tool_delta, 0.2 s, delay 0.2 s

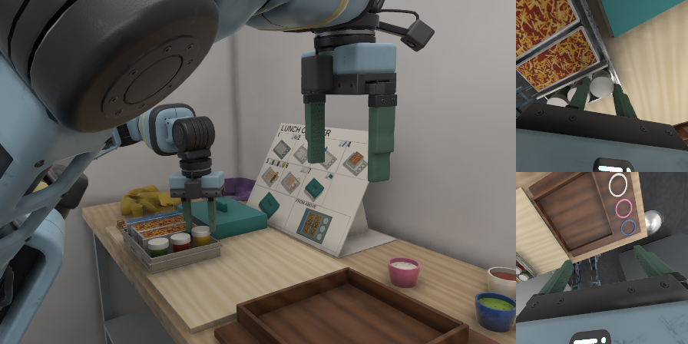R 93 85 465, 0 100 0, 39 0 -92, 110. L -138 302 895, 1 100 3, 99 -1 -12, 42. Base. Camera 380, -1 20 98, 100 3 0

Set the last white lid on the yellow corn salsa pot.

R500500500 L498500503501499500497 B500500500
